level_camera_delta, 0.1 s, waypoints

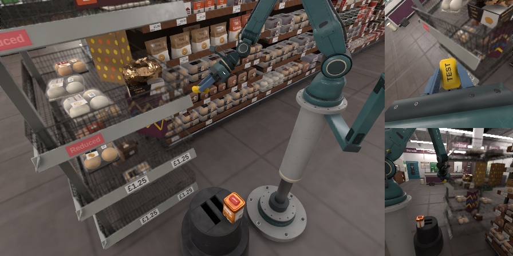R 14 410 760, -78 59 -21, -10 21 97, 39. Camera 1363, -4 64 77, 100 6 0

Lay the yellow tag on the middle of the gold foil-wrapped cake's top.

R432424552504495505461
